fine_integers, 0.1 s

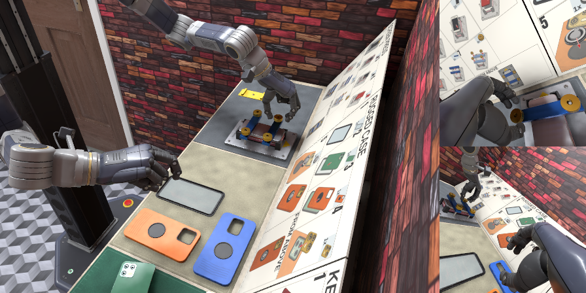R 437 -140 142, 39 35 -85, 63 56 53, 37, tips 15 20 125, 24 73 125, 6 73 125, -10 40 66, -21 39 59. L 563 263 69, 1 -1 -100, -96 -28 -1, 34, tips 15 -22 124, 24 -71 126, 6 -71 125, -10 -40 66, -21 -39 60. Base. Camera 755 -508 635, -34 67 -66, 91 42 -3
43694,-13981,14233,11556,25765,7352,3743,1517,2024,12472,2365,7271,12524,602,7264,12517,-969,4010,6636,-2096,3873,5941,56269,26313,6943,25152,-18812,223,3367,1547,-2250,12399,2420,-7114,12554,585,-7119,12474,-985,-3997,6591,-2121,-3858,5950,0,0,0

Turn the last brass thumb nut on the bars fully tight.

43679,-13953,14243,11556,25767,7358,3715,1532,2030,12473,2364,7275,12522,600,7269,12513,-977,4093,6604,-2068,3875,5941,56139,26436,6865,25265,-18736,32,3391,1613,-2223,12398,2421,-7132,12558,583,-7124,12470,-993,-4008,6568,-2090,-3861,5950,2,3,-2
